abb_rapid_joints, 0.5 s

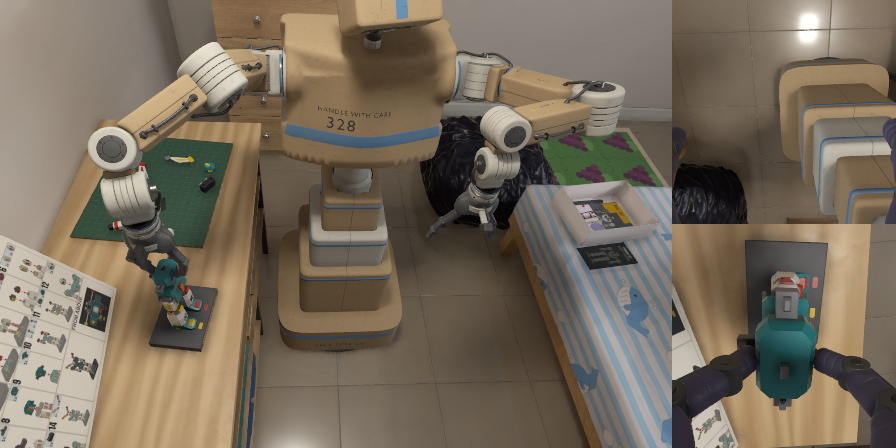R joints 127 2 129 72 62 46 115, 459 -444 1003, 0 -1 -100, 15 99 -1, 33, tips 0 -23 144, 0 26 146. L joints 115 32 -99 118 -84 19 -95, 346 221 966, 0 0 -100, 0 -100 0, 126, tips 0 75 146, 0 -74 147. Torso joints 468. Base. Camera 943 -171 1784, -61 9 -79, 6 100 7
T_ROB_R: MoveAbsJ [126.8,2.5,129.3,71.6,61.6,45.7,115.2], vmax, fine, tool0;
T_ROB_R: g_MoveTo 32.6;
T_ROB_R: Set_thumb [0.0,-23.2,144.4];
T_ROB_R: Set_index [0.0,26.0,146.1];
T_ROB_L: MoveAbsJ [115.1,32.1,-99.3,117.5,-83.8,19.0,-95.1], vmax, fine, tool0;
T_ROB_L: g_MoveTo 126.1;
T_ROB_L: Set_thumb [0.0,74.6,146.0];
T_ROB_L: Set_index [0.0,-74.0,146.6];
Set_torso [468.2];
Set_base [0.0,0.0,0.0];

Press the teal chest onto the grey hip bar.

T_ROB_R: MoveAbsJ [127.0,2.5,129.2,71.9,61.7,45.7,115.1], vmax, fine, tool0;
T_ROB_R: g_MoveTo 41.6;
T_ROB_R: Set_thumb [0.0,-28.6,144.6];
T_ROB_R: Set_index [0.0,31.4,146.5];
T_ROB_L: MoveAbsJ [115.2,32.2,-99.2,117.9,-83.8,19.0,-94.9], vmax, fine, tool0;
